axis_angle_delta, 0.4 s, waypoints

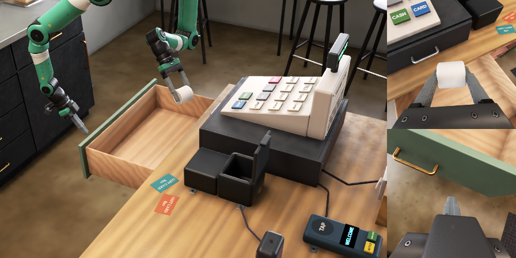R -114 -296 90, 37 31 -87, 65 -76 0, 0. L 227 -34 312, 65 0 -76, -1 -100 0, 57. Base. Camera 1412 -1052 1270, -60 54 -58, 67 74 -1

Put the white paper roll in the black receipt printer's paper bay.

right position: 0.0 0.0 0.0
left position: 0.0 0.0 0.1; gripper: 5.2
base: 2.1 -1.2 -2.6
